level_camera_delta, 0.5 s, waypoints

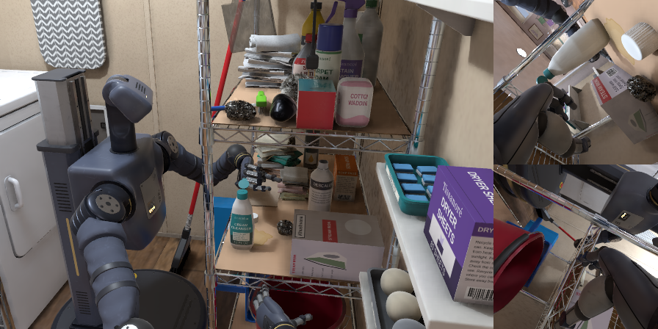R 104 742 783, 52 28 81, -85 4 53, 96, tips 15 -12 123, 21 106 124, 4 106 125, -13 107 122, -28 104 102. L 84 575 1126, 86 1 -52, 52 1 86, 34, tips 15 -13 124, 15 -80 125, 6 -44 74, -10 -40 66, -22 -39 59. Camera 1347, 0 41 91, 100 -1 0

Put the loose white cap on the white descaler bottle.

R500500500 L439594523539523550501t500500500i500500500m500500500r500500500l500500500
